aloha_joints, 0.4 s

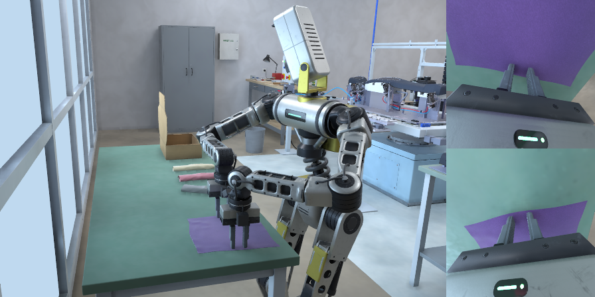R joints 62 22 -84 103 -116 91 4, 373 -37 14, 0 0 -100, -97 26 0, 27. L joints 54 41 -69 100 64 -91 -51, 430 179 13, 0 0 -100, -97 26 0, 27. Torso joints 454. Base. Camera 968 1109 580, -44 -86 -25, -89 45 2
[0.950, 0.709, -1.201, 1.749, 1.110, -1.592, -0.888, 0.24, 1.079, 0.393, -1.462, 1.803, -2.033, 1.584, 0.075, 0.24, 0.454, 0.000, 0.000, 0.000]

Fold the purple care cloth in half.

[0.946, 0.705, -1.204, 1.738, 1.106, -1.585, -0.892, 0.24, 1.070, 0.390, -1.470, 1.787, -2.044, 1.569, 0.067, 0.24, 0.454, 0.000, 0.000, 0.000]
